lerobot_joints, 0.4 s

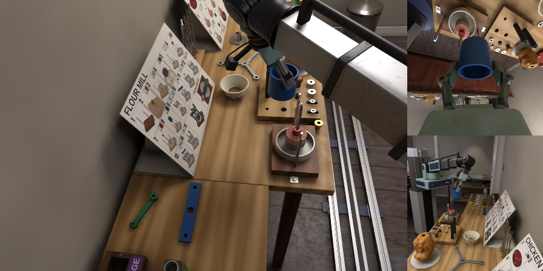R joints 12 99 116 106 -23 -106 -74, 659 -220 278, -22 -34 -92, 83 -55 0, 69. Torso joints 695. Camera 377 333 779, 48 -44 -76, -76 -64 -11
{"j1.pos": 12.3, "j2.pos": 98.5, "j3.pos": 115.6, "j4.pos": 106.1, "j5.pos": -23.0, "j6.pos": -106.1, "j7.pos": -73.7, "grip.pos": 72, "t1.pos": 695.2}

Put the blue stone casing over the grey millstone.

{"j1.pos": 12.7, "j2.pos": 99.4, "j3.pos": 72.5, "j4.pos": 63.1, "j5.pos": -24.5, "j6.pos": -99.5, "j7.pos": -91.7, "grip.pos": 64, "t1.pos": 695.1}
